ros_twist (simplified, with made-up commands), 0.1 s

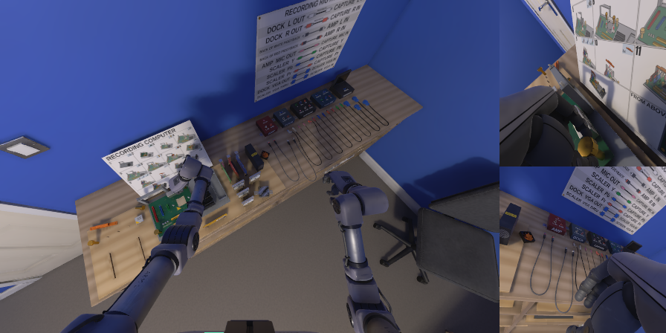R 433 -331 247, 0 0 -100, 100 2 0, 32, tips 15 23 124, 23 70 125, 5 70 126, -13 70 122, -33 70 109. L 490 360 73, 0 0 -100, 37 -93 0, 12, tips 15 -27 124, 22 -63 126, 5 -44 74, -11 -40 66, -27 -38 59. Base. Head 0 66. Camera 220 0 926, 41 0 -91, 0 -100 0

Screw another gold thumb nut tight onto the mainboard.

right_twist: {linear: {x: 0.000, y: 0.000, z: 0.000}, angular: {x: 0.00, y: 0.00, z: 0.00}}
right_gripper: {position: 0.032}
right_thumb: {thumb_x: 0.000, thumb_y: 0.000, thumb_z: 0.000}
right_index: {index_x: 0.000, index_y: 0.000, index_z: 0.000}
right_middle: {middle_x: 0.000, middle_y: 0.000, middle_z: 0.000}
right_ring: {ring_x: 0.000, ring_y: 0.000, ring_z: 0.000}
right_little: {little_x: 0.000, little_y: 0.000, little_z: 0.000}
left_twist: {linear: {x: 0.004, y: 0.010, z: -0.005}, angular: {x: 0.00, y: -0.02, z: -2.17}}
left_gripper: {position: 0.000}
left_thumb: {thumb_x: 0.001, thumb_y: -0.052, thumb_z: -0.015}
left_index: {index_x: -0.006, index_y: 0.043, index_z: -0.015}
left_middle: {middle_x: 0.000, middle_y: -0.002, middle_z: -0.022}
left_ring: {ring_x: 0.000, ring_y: 0.000, ring_z: -0.010}
left_little: {little_x: 0.003, little_y: 0.000, little_z: -0.015}
cmd_vel: {linear: {x: 0.000, y: 0.000}, angular: {z: 0.00}}
head: {pan: 0.00, tilt: 0.00}
